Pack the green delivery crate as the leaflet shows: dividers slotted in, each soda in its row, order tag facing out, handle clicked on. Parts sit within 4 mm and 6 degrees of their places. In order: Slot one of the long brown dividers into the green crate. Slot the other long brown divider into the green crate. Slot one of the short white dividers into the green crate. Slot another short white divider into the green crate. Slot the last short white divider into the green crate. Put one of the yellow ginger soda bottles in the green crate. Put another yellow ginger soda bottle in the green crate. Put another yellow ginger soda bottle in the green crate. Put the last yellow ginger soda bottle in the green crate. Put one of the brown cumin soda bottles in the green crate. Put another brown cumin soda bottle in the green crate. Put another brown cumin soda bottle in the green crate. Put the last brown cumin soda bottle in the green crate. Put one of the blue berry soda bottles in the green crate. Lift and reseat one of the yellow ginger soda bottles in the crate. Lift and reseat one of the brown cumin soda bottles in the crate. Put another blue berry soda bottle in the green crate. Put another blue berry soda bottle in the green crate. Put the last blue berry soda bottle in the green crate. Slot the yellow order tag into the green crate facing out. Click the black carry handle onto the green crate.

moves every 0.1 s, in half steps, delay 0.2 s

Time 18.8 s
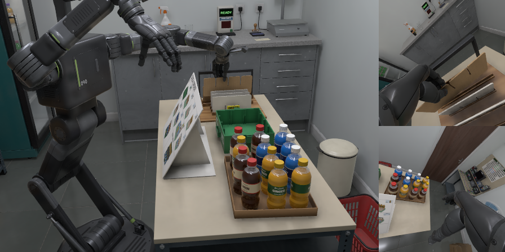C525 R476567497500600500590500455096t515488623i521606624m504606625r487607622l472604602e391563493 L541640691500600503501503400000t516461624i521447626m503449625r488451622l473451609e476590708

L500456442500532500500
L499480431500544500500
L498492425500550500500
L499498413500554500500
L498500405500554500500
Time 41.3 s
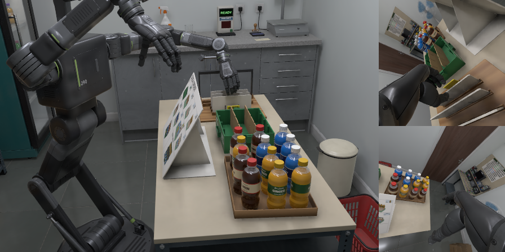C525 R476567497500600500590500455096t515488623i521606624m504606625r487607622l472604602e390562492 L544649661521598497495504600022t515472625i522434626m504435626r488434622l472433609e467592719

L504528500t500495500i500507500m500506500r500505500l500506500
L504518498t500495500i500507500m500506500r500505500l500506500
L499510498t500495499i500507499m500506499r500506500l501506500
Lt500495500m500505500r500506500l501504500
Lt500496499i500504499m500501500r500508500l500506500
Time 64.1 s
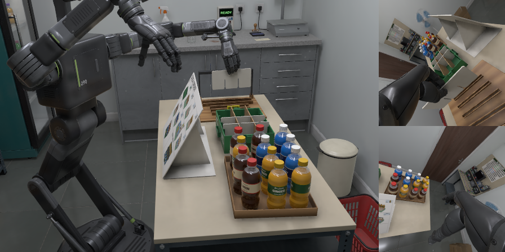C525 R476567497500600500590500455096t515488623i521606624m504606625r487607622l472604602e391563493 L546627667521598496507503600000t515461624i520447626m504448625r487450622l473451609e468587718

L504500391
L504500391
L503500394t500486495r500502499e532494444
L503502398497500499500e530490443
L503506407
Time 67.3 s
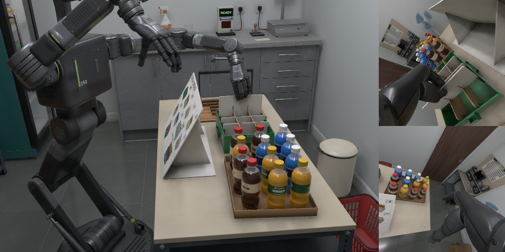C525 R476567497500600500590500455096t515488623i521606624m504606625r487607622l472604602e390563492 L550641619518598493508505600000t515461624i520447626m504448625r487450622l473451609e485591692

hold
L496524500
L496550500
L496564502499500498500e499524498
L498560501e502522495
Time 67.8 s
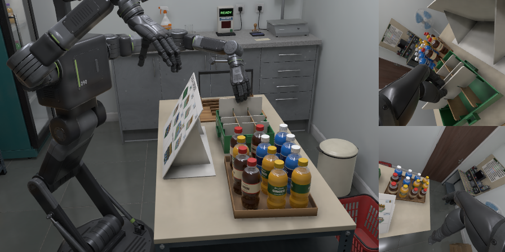C525 R476567497500600500590500455096t515488623i521606624m504606625r487607622l472604602e390563492 L550645619518598493508505600000t515461624i520447626m504448625r487450622l473451609e485592692

L498550501497500499500
L498534501
L498516501
hold
hold
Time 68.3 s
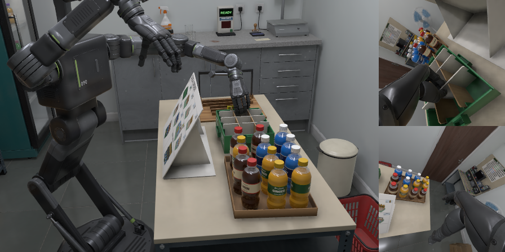C525 R476567497500600500590500455096t515488623i521606624m504606625r487607622l472604602e390563493 L550658619518598492508507599000t514461624i520447626m504448625r488450622l473451609e484598691

hold
Lt500490496i500508497r500501499
L496504502t500496499i500503499m500501500r500501500
L496502502t500501500i500499500m500499500r500499500
L496496502t500501500i500499500m500498500l500498500
L496474502t500502500i500498500m500497500r500498500l500497500
L496448502t500502500i500498500m500497500r500497500l500496500
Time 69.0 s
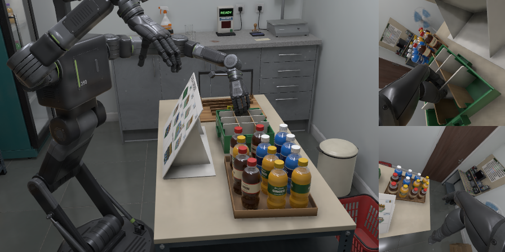C525 R476567497500600500590500455096t515488623i521606624m504606625r487607622l472604602e391563493 L550659619518598492508507599001t514462624i520446626m503447625r487449622l473451609e484599691

L495420507500498500500t500505500i499493500m500495500r500493500l500493500
L492410511500494500500t500509500i500488499m500490500r500488500l499485500e497456517
L491424513500478504500t501507500i500491499
L491448513501460511500r500493500l500491500
L491458518500450513500i501499500l500496500
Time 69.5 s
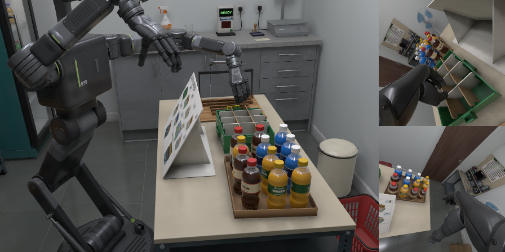C525 R476567497500600500590500455096t515488623i521606624m504606625r487607622l472604602e390563493 L549642620518598493505507600017t514470624i520437626m503438625r487439622l472438609e484592694

L489452519500448513500
L487450522500450513500l500499500
L487450522500450513500
L487452522502452513500e485466519
L489456519501458511500e488470512
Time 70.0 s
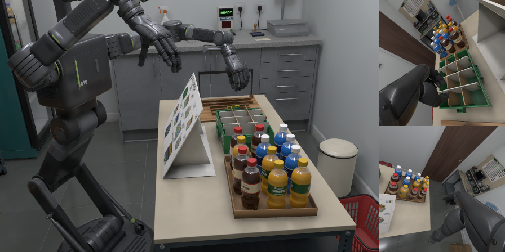C525 R476567497500600500590500455096t515488623i521606624m504606625r487607622l472604602e390563493 L546631626508600499460505592023t515472624i521434625m503435625r487434622l472432609e479584702

L492464515500466509500e489474510
L493476513501474506500e494484505
L495484507502486504500
L496494502501496502500
hold
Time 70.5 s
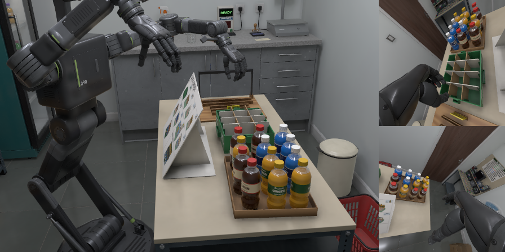C525 R476567497500600500590500455096t515488623i521606624m504606625r487607622l472604602e390563493 L544622630501600500433500574023t515472624i521434625m503435625r487434622l472432609e476577706

hold
hold
B502496500
B506489501
B510482502
B514474502
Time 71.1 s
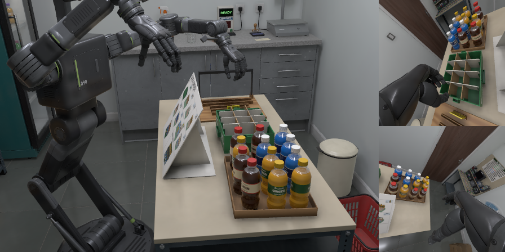C525 R476567497500600500590500455096t515488623i521606624m504606625r487607622l472604602e390563492 L544622630500600500432500574023t515472624i521434625m503435625r487434622l472432609e476577706

B518467502
B522461502
B525455503
L498498501 B527450504
B530446504
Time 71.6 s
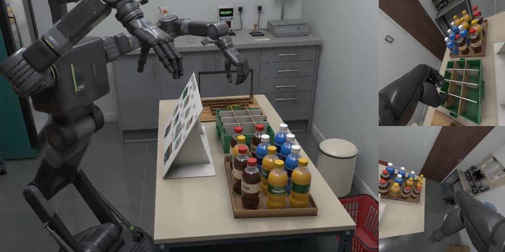C525 R478567479500600500590500456096t515488623i521606624m504606625r487607622l472604602e392563474 L544621614500600501432500573023t515472624i521434625m503435625r487434622l472432609e476576689

B532443504
B532441504
B533439504
B534439504
B534440504
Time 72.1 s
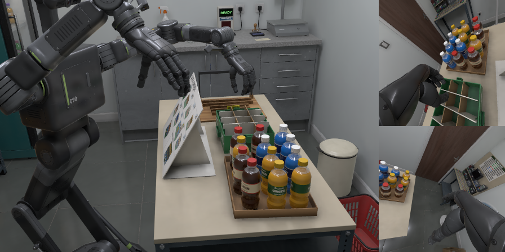C525 R482567447500600500591500457096t515488623i521606624m504606625r487607622l472604602e396563441 L546622582500600500431500572023t515472624i521434625m503435625r487434622l472432609e476577656

B532442505
B531445504
B529448504
B526452503
B524457503
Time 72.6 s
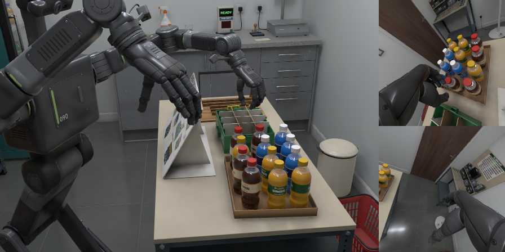C525 R486568411500600500591500459096t515488623i521606624m504606625r487607622l472604602e401563404 L548621547500600501430499571023t515472624i521434625m503435625r487434622l472432609e477577621

B521462503
B517468502
B513476502
B509484501
B505491501
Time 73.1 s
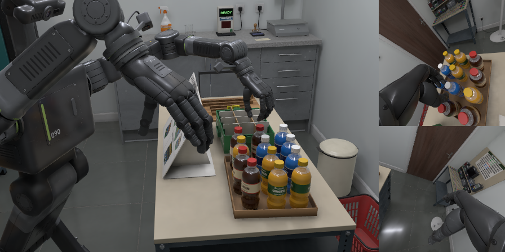C525 R489568386500600501592500460096t515488623i521606624m504606625r487607622l472604602e404563378 L550621523500600501429499570023t515472624i521434625m503435625r487434622l472432609e478577596

hold
hold
hold
hold
hold
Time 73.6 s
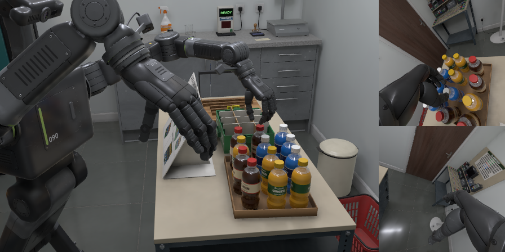C525 R490567382500600500592500460096t515488623i521606624m504606625r487607622l472604602e405563373 L550621519500600500429500570023t515472624i521434625m503435625r487434622l472432609e478577591

hold
hold
hold
hold
hold
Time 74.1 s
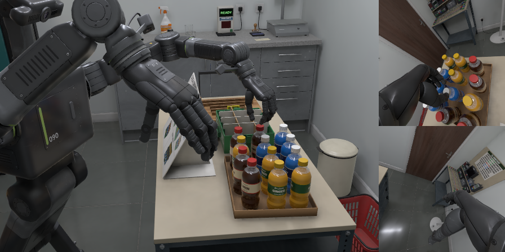C525 R491568381500600500592500460096t515488623i521606624m504606625r487607622l472604602e405563373 L551622519500600501429499570023t515472624i521434625m503435625r487434622l472432609e479577591

hold
Lt500503501i500495501m501498501
Lt499514502i501483502m501489502r501509495l501504499
Lt500528501i502473502m501474503r502523477l505519490
Lt500534498i502468498m502466500r502526456l507529471
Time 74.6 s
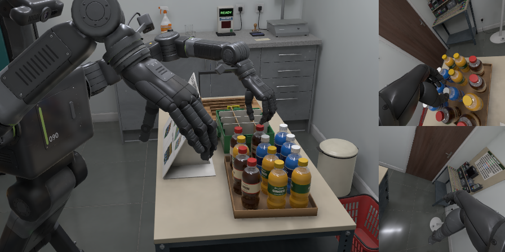C525 R490567382500600500592500460096t515488623i521606624m504606625r487607622l472604602e405563373 L551621519500600500429500570027t515474625i521431626m504433625r487435621l472432609e479577591

Lt501526497i502478496m502472498r502514457l505521460
Li501489497l501509467
Lt500504499r500498489
Ll500500495
L497498499500498500500t500494501i500503501m500502500r500499497l500499495
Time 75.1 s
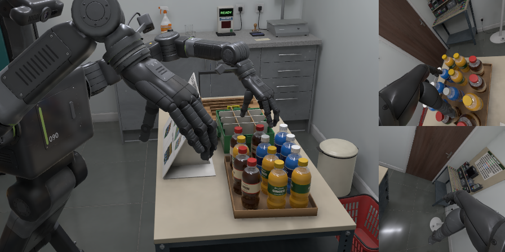C525 R490567382500600500592500460096t515488623i521606624m504606625r487607622l472604602e405563373 L551621519500600501429500570096t515511623i524395625m506395626r490461570l479462566e479577591

L492500502500486500500t500488501i500509501m500507500
L487502502500470500500t500485501i500512501m500511500
L483504502500458500500t500488500i500511500m500511500
L479506502500452500500t500488500i500510500m500512500
L478508504500448500500t500486500i500510500m500512500
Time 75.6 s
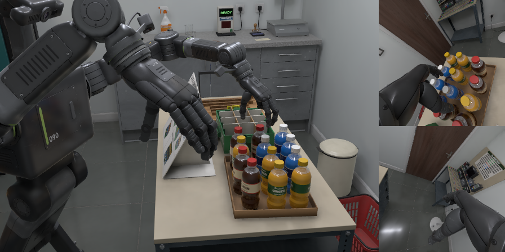C525 R490567382500600500592500460096t515488623i521606624m504606625r487607622l472604602e405563373 L549622519500600500419499559078t515498624i524406626m506403625r490460566l478461559e478576592

L479506504499448498500t500492500i500510500m500512500
L481506503502448499500t500495500i500510500m500512500e506484486
L483506502502448499500t500497500i500504500m500505500
L485504501500448500500i500505500m500505500
L485506501500446500500t500497500
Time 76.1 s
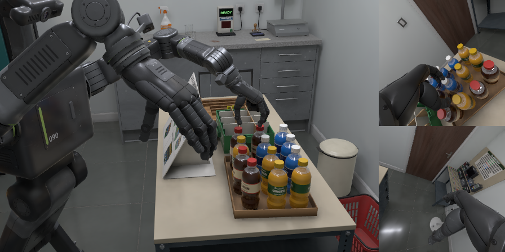C525 R490567382500600500592500460096t515488623i521606624m504606625r487607622l472604602e405563373 L544625520500600501401500516047t515484624i524422626m506422626r490460566l478461559e478574592

L487506500500446500500i500504499m500503499r500500499
L487506500500448500500t500499500i500501500m500501500e518486464
L486508503500454500500e515488468
L482514504500462500500e513496473
L479526504500478500500e507502487
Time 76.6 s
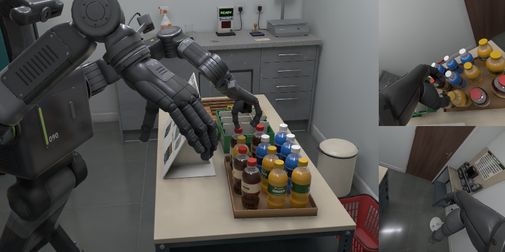C525 R490567382500600500592500460096t515488623i521606624m504606625r487607622l472604602e405563373 L541627520500600500405500468041t515481624i524426626m506426625r490460566l478461559e482571584

L483532502e504510496
L490522503
L495508503501500502500
hold
hold
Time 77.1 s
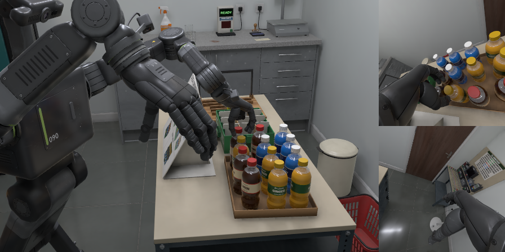C525 R490567382500600500592500460096t515488623i521606624m504606625r487607622l472604602e405563373 L538633521500600500411500455041t515481624i524425626m506426626r490460566l478461559e483572582

L496522496t500498500i500504500m500503500
L494544492t500492500i500509500m500508500
L495538494499500498500t500488500i500512500m500512500
L496516497t500489500i500507500m500506500
L498504501t500496500i500505500m500505500
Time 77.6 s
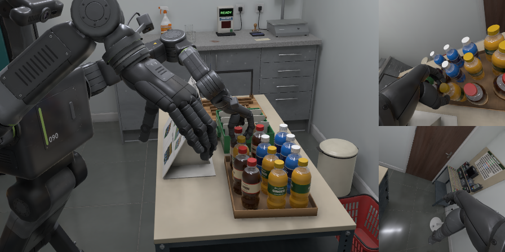C525 R490567382500600500592500460096t515488623i521606624m504606625r487607622l472604602e405563373 L537639520500600500411500455030t515476625i524432626m506431626r490460566l478461559e484574581

Lt500497499i499504499m500503499
Lt500492497i499506498m500506497r500500498l501499498
L497500499t501486495i499508497m500507496r500500497
Lt501485496r500500497l501499497
Li499506498m500506498r500500497
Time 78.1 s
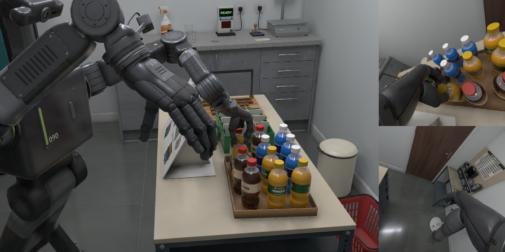C525 R490567382500600500592500460096t515488623i521606624m504606625r487607622l472604602e405563373 L538641520500600500411500455021t515473624i524437626m506436625r490460564l479461558e485575581

Lr500500497l500500498
Lr500500497l500500498
L496494502
L496474502t501487496i498507498r500499497l500499498
L498446501500500500500
L498414501e490464503
